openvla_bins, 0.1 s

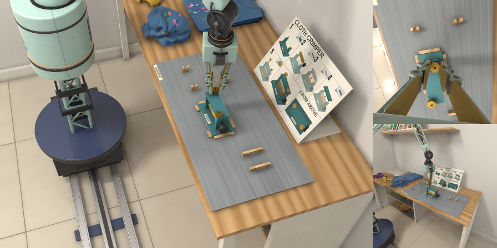R 113 -142 1734, -2 64 77, 100 1 2, 24. Base. Camera 1385, 2 -63 -78

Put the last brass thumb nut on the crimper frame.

128 128 128 128 147 151 0 128 128 128
